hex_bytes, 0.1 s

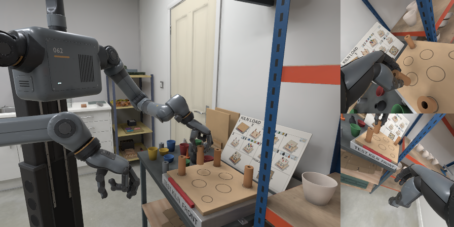R -147 323 481, 0 100 0, 99 0 16, 50, tips 17 13 124, 27 80 125, 6 80 125, -13 40 67. L 132 330 797, 0 100 -1, -100 0 3, 22, tips 16 -26 123, 25 -64 125, 6 -66 125, -14 -43 56. Base. Camera 498, 0 21 98, 100 0 0

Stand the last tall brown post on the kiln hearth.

8008008008008008007B68008008008008008008008008008008008009308127F980180481AEAF800800800800800800800800800800800800800800800
